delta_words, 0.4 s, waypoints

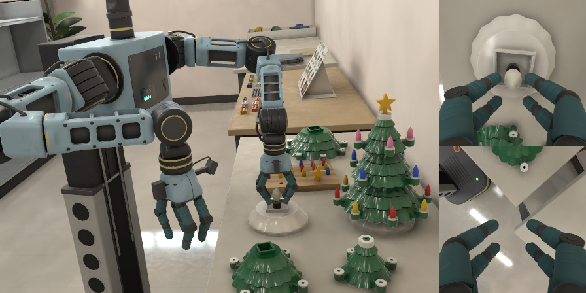R -105 436 752, 0 100 0, 66 0 -75, 36, tips 19 -26 131, 19 26 131, -19 26 131, -19 -26 131. L 110 559 1123, 0 100 0, 100 0 -4, 30, tips 19 23 131, 19 -23 131, -19 -23 131, -19 22 131. Base. Camera 1406, -3 33 94, 100 9 0

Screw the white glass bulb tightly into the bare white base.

R right 0 open 1t500500500i500500500m500500500r500500500 L right 12 away 4 ccw 42 close 1i500500500m500500500r500500500 B500500500
